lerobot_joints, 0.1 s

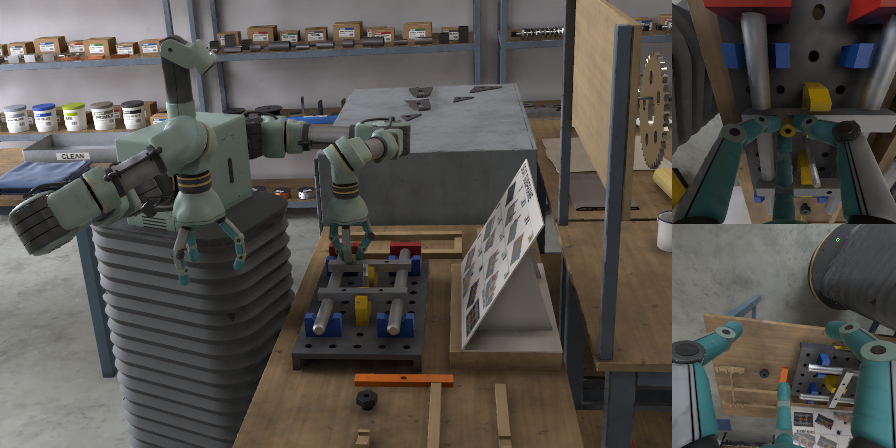R joints 118 73 -87 125 -119 139 95, 330 -359 269, 0 0 -100, 4 100 0, 103, tips 0 -60 147, 52 30 146, -51 29 147. L joints 86 26 -82 120 -131 120 103, 397 74 121, 0 0 -100, 64 77 0, 15, tips 0 20 146, 11 -6 146, -11 -6 146. Torso joints 279. Base. Camera 1242 -1465 867, -46 81 -35, 88 47 -7
{"right_j1.pos": 117.6, "right_j2.pos": 73.3, "right_j3.pos": -87.3, "right_j4.pos": 125.1, "right_j5.pos": -119.3, "right_j6.pos": 139.1, "right_j7.pos": 95.1, "right_grip.pos": 72, "right_thumb_x.pos": 0.0, "right_thumb_y.pos": -59.7, "right_thumb_z.pos": 146.7, "right_index_x.pos": 51.7, "right_index_y.pos": 29.5, "right_index_z.pos": 146.4, "right_middle_x.pos": -51.3, "right_middle_y.pos": 29.4, "right_middle_z.pos": 146.5, "left_j1.pos": 86.1, "left_j2.pos": 26.4, "left_j3.pos": -82.2, "left_j4.pos": 119.9, "left_j5.pos": -130.8, "left_j6.pos": 119.7, "left_j7.pos": 102.9, "left_grip.pos": 10, "left_thumb_x.pos": 0.0, "left_thumb_y.pos": 20.1, "left_thumb_z.pos": 145.9, "left_index_x.pos": 11.4, "left_index_y.pos": -6.2, "left_index_z.pos": 146.2, "left_middle_x.pos": -11.5, "left_middle_y.pos": -6.3, "left_middle_z.pos": 146.2, "t1.pos": 279.0, "forward.pos": 0.0, "left.pos": 0.0, "turn_left.pos": 0.0}

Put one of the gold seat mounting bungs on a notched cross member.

{"right_j1.pos": 117.6, "right_j2.pos": 73.3, "right_j3.pos": -87.3, "right_j4.pos": 125.1, "right_j5.pos": -119.3, "right_j6.pos": 139.2, "right_j7.pos": 95.1, "right_grip.pos": 73, "right_thumb_x.pos": 0.0, "right_thumb_y.pos": -60.0, "right_thumb_z.pos": 146.7, "right_index_x.pos": 51.8, "right_index_y.pos": 29.6, "right_index_z.pos": 146.3, "right_middle_x.pos": -51.6, "right_middle_y.pos": 29.6, "right_middle_z.pos": 146.5, "left_j1.pos": 86.3, "left_j2.pos": 26.5, "left_j3.pos": -82.1, "left_j4.pos": 120.0, "left_j5.pos": -130.7, "left_j6.pos": 119.8, "left_j7.pos": 102.9, "left_grip.pos": 17, "left_thumb_x.pos": 0.0, "left_thumb_y.pos": 25.7, "left_thumb_z.pos": 145.9, "left_index_x.pos": 17.9, "left_index_y.pos": -9.6, "left_index_z.pos": 146.1, "left_middle_x.pos": -17.5, "left_middle_y.pos": -9.7, "left_middle_z.pos": 146.1, "t1.pos": 279.0, "forward.pos": 0.0, "left.pos": 0.1, "turn_left.pos": 0.0}
